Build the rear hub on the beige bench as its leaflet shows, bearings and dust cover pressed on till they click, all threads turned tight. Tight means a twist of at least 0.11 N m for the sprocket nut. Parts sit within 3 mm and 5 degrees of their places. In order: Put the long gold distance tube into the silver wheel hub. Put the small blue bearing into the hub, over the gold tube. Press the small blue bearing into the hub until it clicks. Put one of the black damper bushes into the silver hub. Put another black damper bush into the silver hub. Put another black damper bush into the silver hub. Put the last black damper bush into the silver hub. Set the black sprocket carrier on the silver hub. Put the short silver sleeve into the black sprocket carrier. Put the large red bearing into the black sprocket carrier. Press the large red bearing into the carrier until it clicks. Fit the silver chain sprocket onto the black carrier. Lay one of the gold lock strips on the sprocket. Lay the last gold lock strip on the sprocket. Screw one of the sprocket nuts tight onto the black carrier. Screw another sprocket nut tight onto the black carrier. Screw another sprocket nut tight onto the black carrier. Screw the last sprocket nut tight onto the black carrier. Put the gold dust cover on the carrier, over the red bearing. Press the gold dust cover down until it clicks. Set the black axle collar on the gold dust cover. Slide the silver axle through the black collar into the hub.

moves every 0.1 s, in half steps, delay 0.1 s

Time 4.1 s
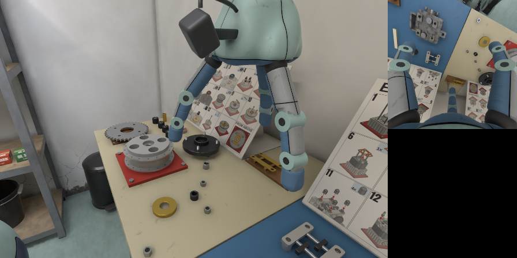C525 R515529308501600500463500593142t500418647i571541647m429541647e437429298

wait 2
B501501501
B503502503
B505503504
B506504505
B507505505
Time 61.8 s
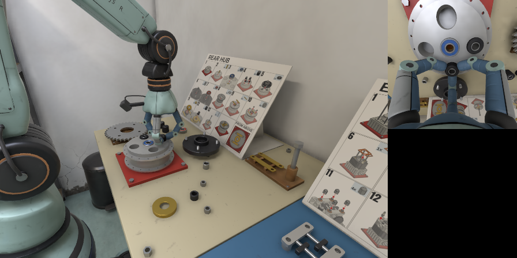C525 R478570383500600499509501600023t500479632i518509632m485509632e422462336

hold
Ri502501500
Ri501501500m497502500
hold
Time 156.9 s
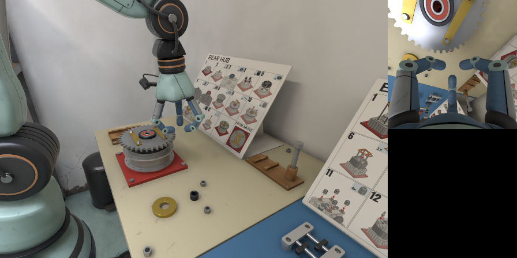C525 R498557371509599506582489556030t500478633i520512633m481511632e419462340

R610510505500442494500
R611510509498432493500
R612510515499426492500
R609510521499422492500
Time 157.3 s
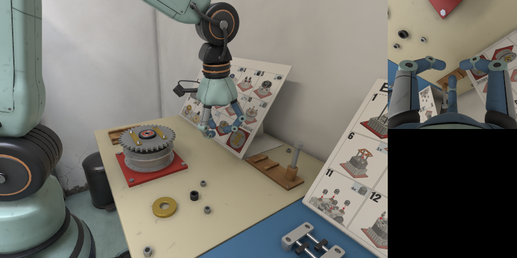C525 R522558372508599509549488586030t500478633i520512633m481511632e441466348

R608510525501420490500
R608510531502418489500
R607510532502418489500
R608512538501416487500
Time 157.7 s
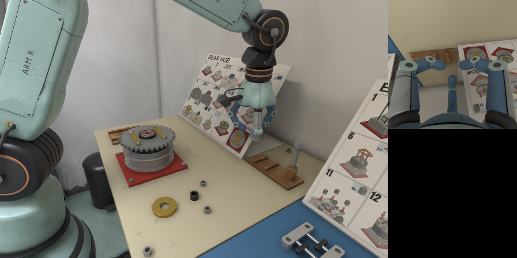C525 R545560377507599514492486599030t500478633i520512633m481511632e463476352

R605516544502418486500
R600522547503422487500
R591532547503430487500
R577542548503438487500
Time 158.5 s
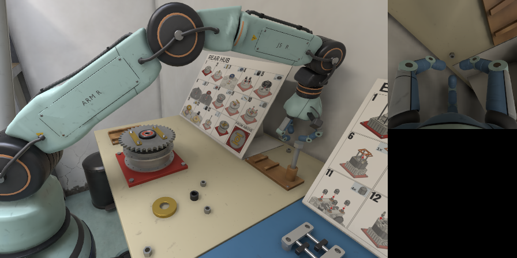C525 R577574393504598521415493552030t500478633i520512633m481511632e491504359

hold
hold
R500500500
hold
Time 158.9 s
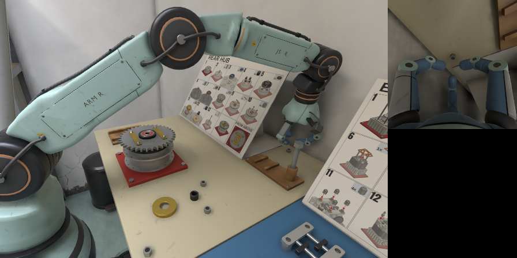C525 R577576394505598521413494549030t500478633i520512633m481511632e491504359

hold
R500512506496498502500t500502500i498498500m502499500
R501524508489498504500t500502499i496498498m503498499
R502538507482496506500t500500499i499499500m500499500
R502544504482496506500t500503498i495497497m505497497
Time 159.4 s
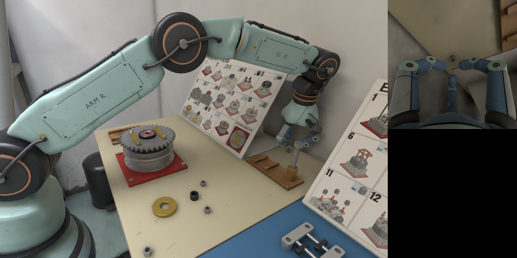C525 R577579395503599516413495548025t500479632i518510632m482510632e494508361

R500540503488498505500t500499500i500500501m500500501
R500524500t500502499i497498498m503498498
R500510500t500499501i502501501m498501501
Rt500500501m498501501
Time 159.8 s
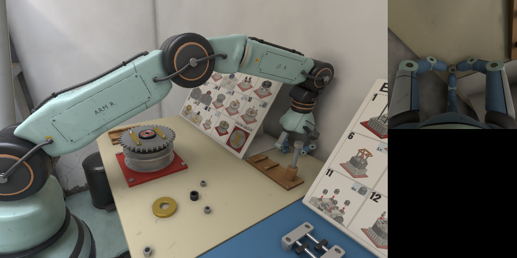C525 R577586395500600509412496547022t500480631i516509631m484509631e496513363

R500502500t500499502
Rt500499502i502501502m499501501
Rt500504502i497499502m504498501
Rt500504501i497498501m504498500
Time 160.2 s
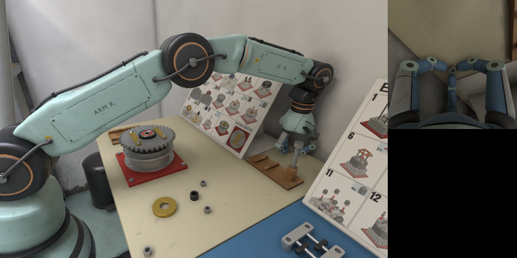C525 R577586395500600509412496547023t500481632i517510632m483510633e496513363

Rt500504501i496498501m504497500
Rt500504500i496497500m505497500
Ri496498500
R500502500t500504500i496498500m505498500
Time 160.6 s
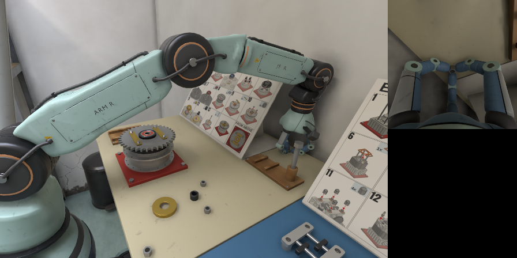C525 R577586395500600509412496547011t500487632i512507632m488507633e496513363

Rt500499500i499500500m502499499
Rt500501498i497498497m504498496
R500504500t500502498i495497496m506497495
Rt500503498m505497496
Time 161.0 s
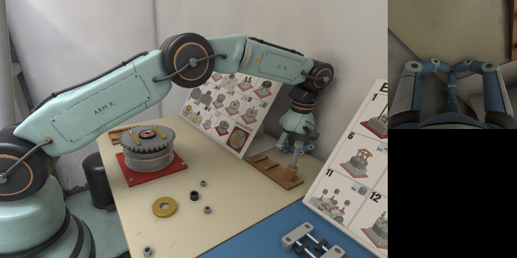C525 R577586395500600509412496547009t500487631i511506631m489506632e496513363

Ri496498498
hold
hold
R500488500
R500470497
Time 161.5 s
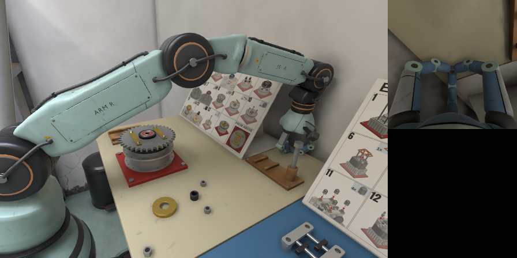C525 R577586395500600509412496547009t500487631i511506632m489506632e495513363

R499442486
R492424472
R479420458
R462422446
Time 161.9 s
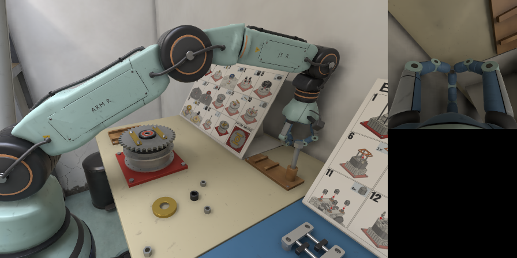C525 R577575392500600509412496547009t500487631i511506632m489506632e494509361

R447432439
R436446434500498500500
R427460431499494502500
R424470434497490500500
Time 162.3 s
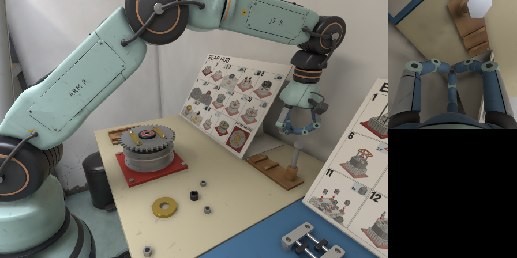C525 R564560377501600509411496546009t500487631i511506632m489506632e477486353

R418476439497484500500
R410476445497478500500
R408478457496474499500
R404478464496472499500i496498497m503497498
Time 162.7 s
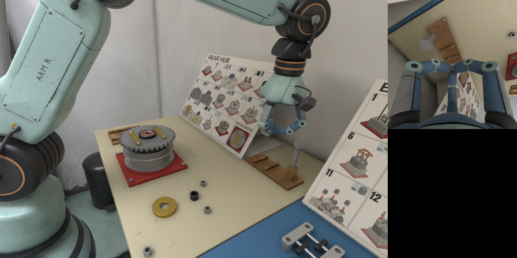C525 R545554365501600508406498534009t500487631i511506632m489506632e458473348

R401478477496472499500
R399478489496472502500
R395478502496470502500
R395478515497468500500
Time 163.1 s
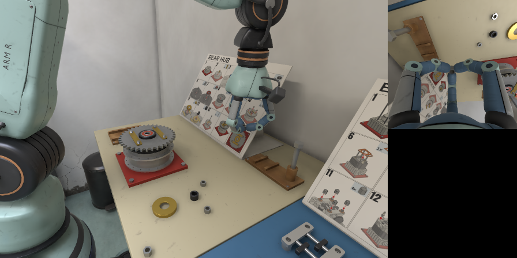C525 R523550360501600506401500514009t500487631i511506631m489505632e437465346

R397480524496468499500
R397484530494470500500
R400494535496472502500
R405506539497472503500
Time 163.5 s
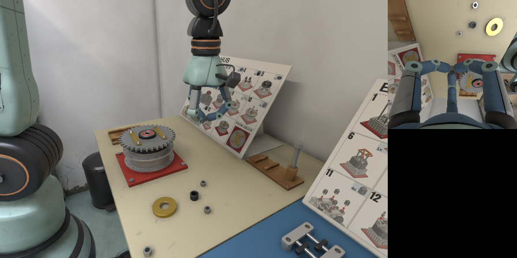C525 R501546365501600502400502492009t500487631i511506631m489505632e418462341

R412524540499474502500
R423540537499478502500
R449548525499482502500
R473552516499486502500
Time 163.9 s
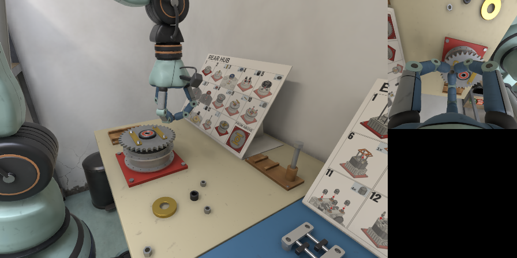C525 R483553373501600501403501474009t500487631i511506631m489505632e411462333

R489540509499492502500
R496526505502494501500
R499512502
hold
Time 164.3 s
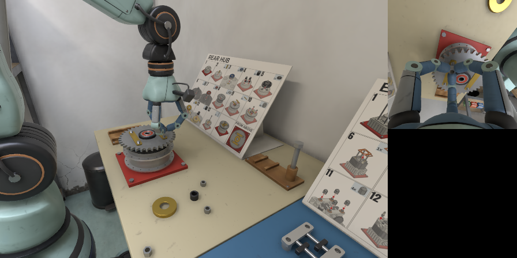C525 R481560374500600500405500468009t500487631i511506631m489505632e413462333

R500500500
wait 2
R500500500
R497504500500496500500
R497508500
R498510499
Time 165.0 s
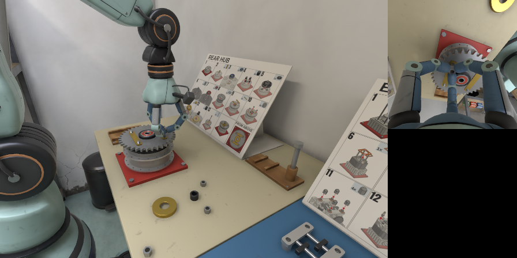C525 R480561375500600501406500466009t500487631i511506631m489505632e413462333

R500510500
R500508500
R500508500
R500506500
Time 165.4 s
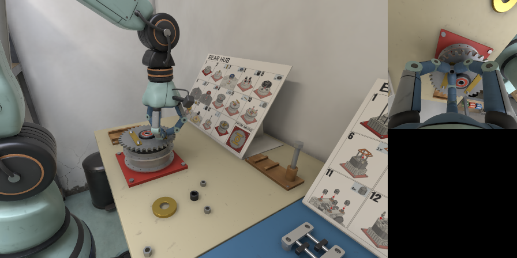C525 R481563374500600501406500466009t500487632i511506631m489505632e414462334

R500500500
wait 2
Rm504498498
Ri497497499
hold
R500500500500502500500
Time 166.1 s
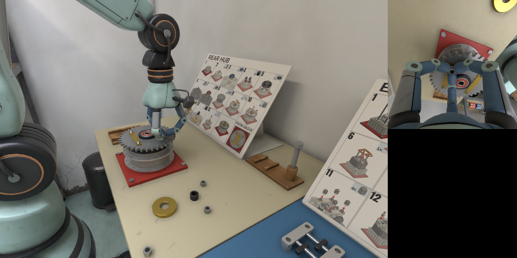C525 R481563374500600501406500466009t500487631i511505632m489505632e414462334

R500500500500520500500
R500500500500544500500
R500502500499574502500
R500502500499598502500
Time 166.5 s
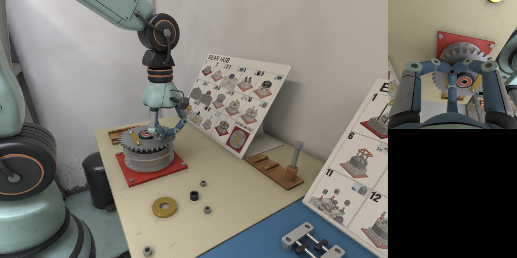C525 R481563375500600501400500498009t500487632i511505632m490506632e414462334

R500500500498610499500i496499497m503497498
R498500499498610499500
R498502499500612500500
R500502500500610500500
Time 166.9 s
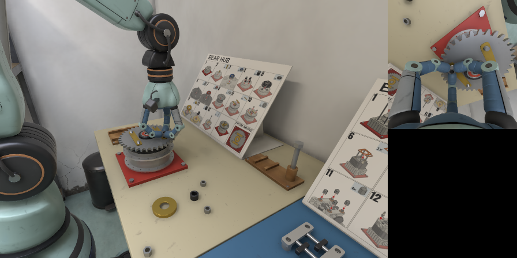C525 R481563375501600500431500572009t500487632i511505631m489506632e414462334

R500500500500614500500
R498500499500610500500
R498502499500610500500
R498502499500610500500
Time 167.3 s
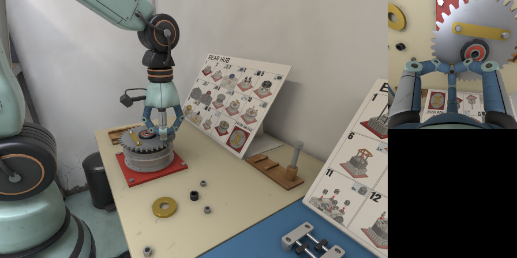C525 R481563375501600500508500600009t500487631i511505631m489506632e414462334

R498500499502612501500
R498500499502612501500
R498502499500614500500
R498502499500612500500m504496497
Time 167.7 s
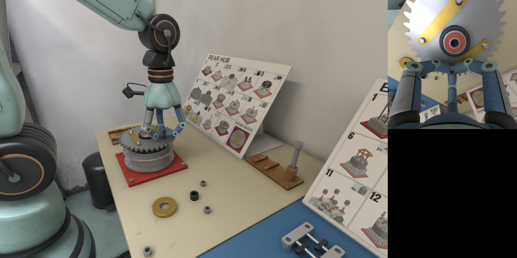C525 R481563375500600500580499560009t500487631i511505631m489506632e414462334

R497500500500610500500
R497500500500610500500
R497502500500612500500
R497502500500614500500m503496498
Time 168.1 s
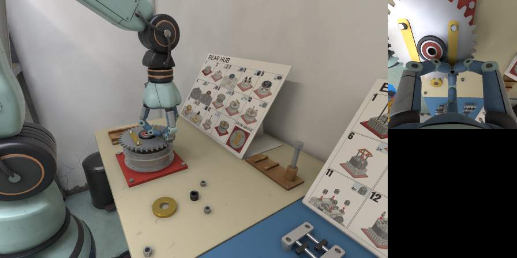C525 R481563374501600500598500482009t500487631i511506631m489506632e414462334

R497500500500612500500
R497500500500612500500i495498498
R499500502500610500500
R500502500500614500500
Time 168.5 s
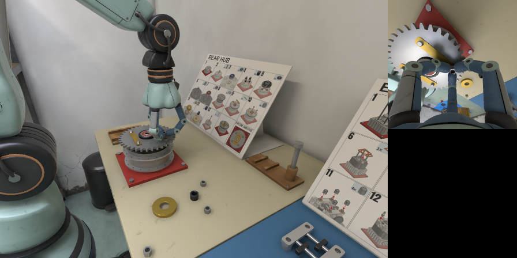C525 R481563374500600500552500414009t500487631i511506632m489506632e414462334

R498502499500612500500i495498497
R497500500500612500500
R499500502500610500500
R499502502500610500500
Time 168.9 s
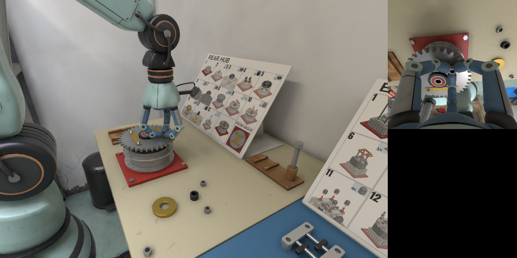C525 R481563374500600500472501404009t500487631i511506632m489505632e414462334

R499500502500596500500
R500498500500572500500
R500498500500542500500
R499496502
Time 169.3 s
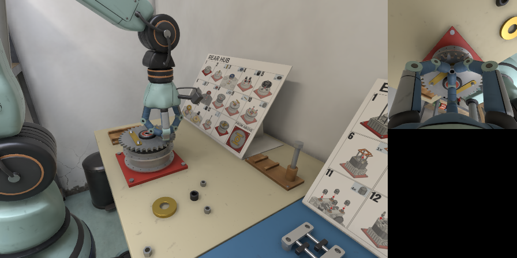C525 R481563374500600501425501433009t500487632i511505632m489505632e414462334

hold
hold
hold
R500498500498492499500t500502499i497499499m502499499
R500498500498482499500t500501500i499500500m501500500
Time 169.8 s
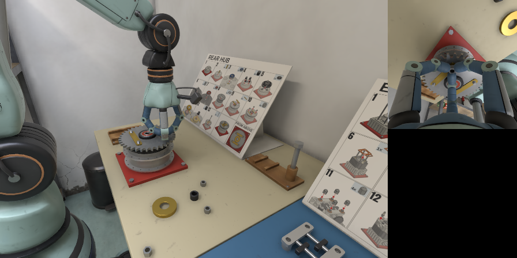C525 R481563374500600501425501434009t500487632i511506632m489505632e414462334

R500498500500462500500t500498500i502501500m498501500
R500498500500442500500t500496500i503502500m497502500
R500498500500416500500i503501499
R500500500500396500500
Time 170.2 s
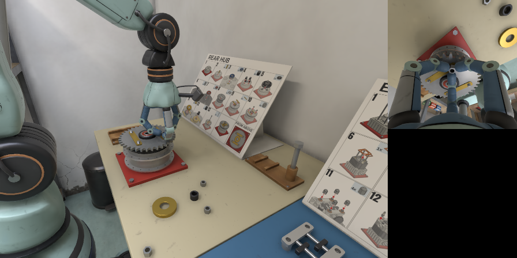C525 R481563374501600500452500412015t500484632i514507632m487506633e414462334

R500500500500386500500t500500499m498501500
R500500500500388500500t500501500i500501500
R500500500502388501500t500500501m499501500
R500502500502386501500t500500501i500501501
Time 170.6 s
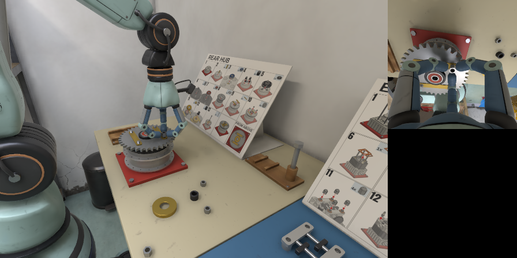C525 R481563374501600500533500406018t500483632i515508632m485508633e414462334

R500502500500384500500m500501500
R500500500500384500500
R500500500500384500500
R500500500500384500500
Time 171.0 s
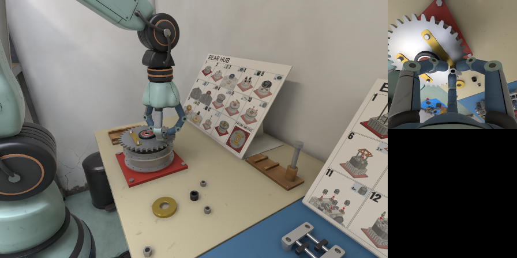C525 R480563374500600500593500464018t500483633i515508633m485509633e414462334

R500500500500386500500
R500500500500386500500
R500500500500388500500
R500500500500386500500
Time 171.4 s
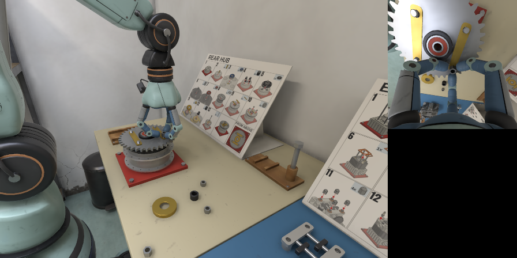C525 R480563374501600500588499547018t500483633i515508633m485509633e414462334

R500500500500384500500
R500500500500386500500
R500500500500386500500
R500500500500386500500
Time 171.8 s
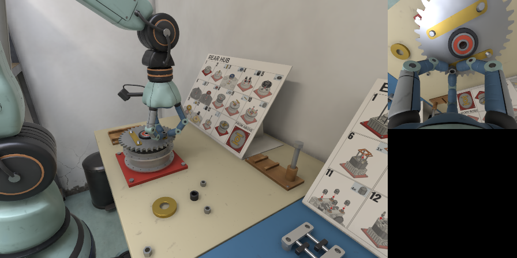C525 R480563374501600500531500595018t500483633i515508633m485509633e414462334

R500500500500384500500
R500502500500386500500
R500502500500384500500
R500500500500388500500
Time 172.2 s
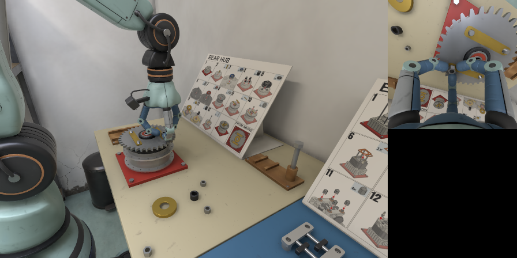C525 R480563375500600501440500580018t500483633i515508633m485509633e414462334

R500500500500406500500
R500500500500430500500
R500500500500460500500
hold
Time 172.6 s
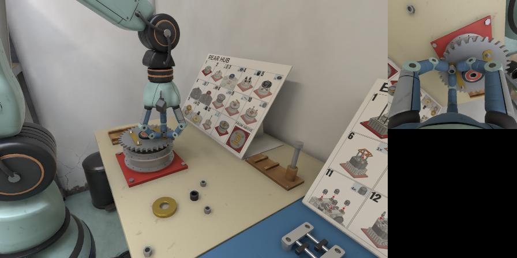C525 R480563375500600500404500529018t500483633i515508633m485509633e414462334

hold
hold
R500500500500504500500t500505500i495498500m505497500
R500500500500510500500
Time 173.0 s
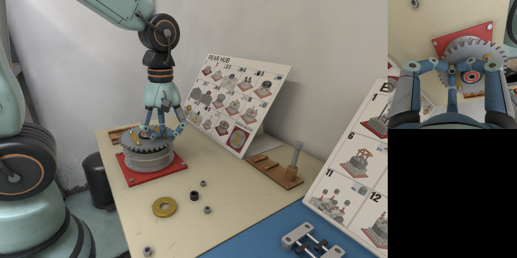C525 R480563375500600500404500528018t500483633i515508633m485509633e414462334

R500500500500518500500t500505500i495497500
R500500500500528500500t500499500i495497500m505497500
R498500499500548500500t500501498i498499498m502499498
R498500499500570500500t500504497i496498496m505497496
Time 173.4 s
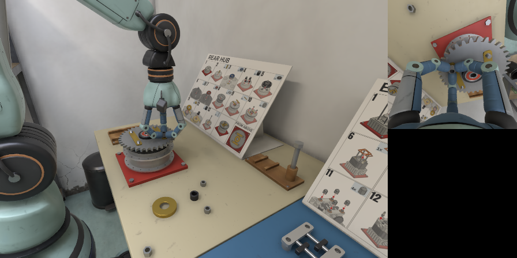C525 R480563375500600500410500544010t500486633i511506634m489506634e414462334

R500500500500590500500t500507496i494497494m507496494
R500500500500604500500i493497495m508495494
R500500500500608500500
R500498500499610502500
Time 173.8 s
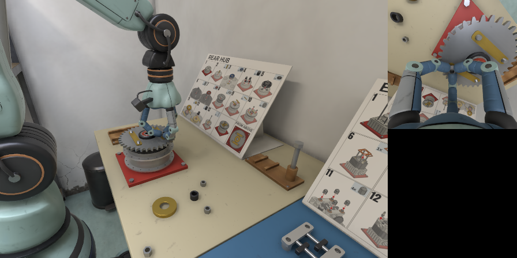C525 R481563375500600501460500592009t500487632i510506632m489507633e414462334

R500498500499612502500
R498500499500612500500
R498500499500612500500
R498498499500610500500
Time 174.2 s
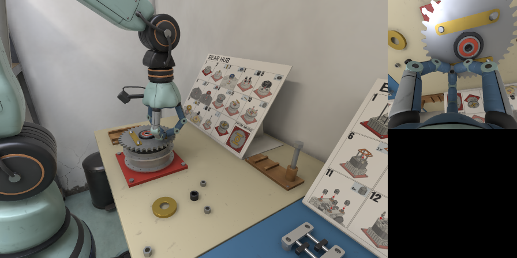C525 R481563375500600500541499591009t500488632i510506632m489507633e414462334

R498498499500612500500
R498498499500612500500
R498498499500614500500
R498498499500612500500
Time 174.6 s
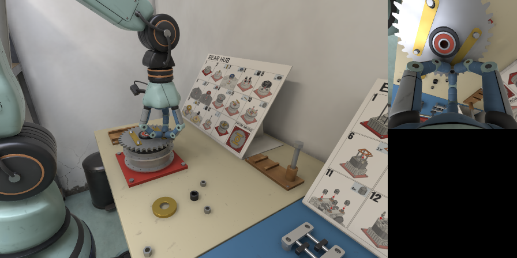C525 R481563375500600500595500531009t500488632i510507632m490507633e414462334

R498498499500612500500t500504497m507494494
R497498500500610500500
R497498500500612500500
R498498499500612500500
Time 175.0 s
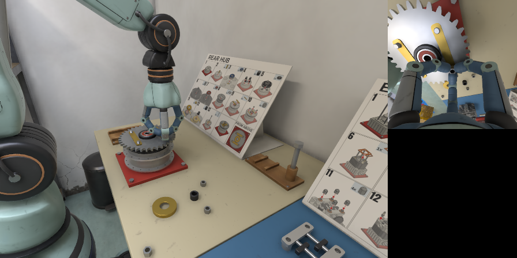C525 R481563374500600500587500451009t500488632i510507632m490507633e414462334

R498498499500614500500
R497498500500610500500
R497498500500610500500
R499498502500612500500
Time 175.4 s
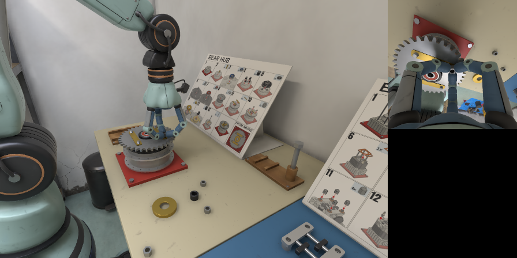C525 R481563374500600500520500402009t500488632i511506633m490506633e414462334

R499498502500610500500
R499498502500610500500
R499498502500594500500
R499498502498572499500
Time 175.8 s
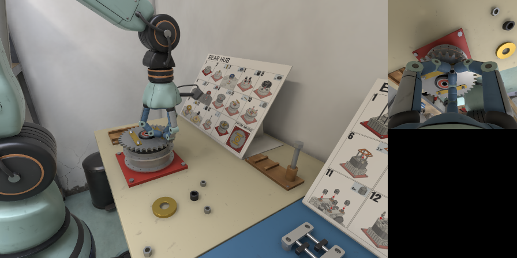C525 R481563374500600501443500418009t500487632i511506632m490506632e414462334

R499498502498538499500
R499498502500514500500
hold
hold
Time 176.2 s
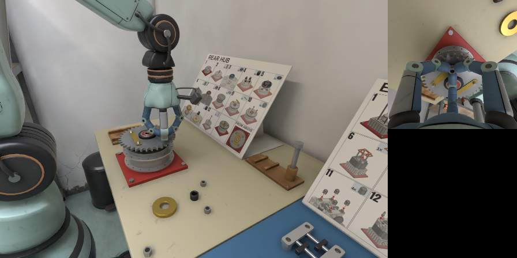C525 R481563374500600500424500435009t500487632i511506632m490506632e414462334

R500498500500490500500t500502499i496498498m503497498
R500498500500480500500t500501500i499500500m501500500
R499498502500460500500t500498500i502501500m498501500
R499498502500440500500t500496499i504502499m497502499
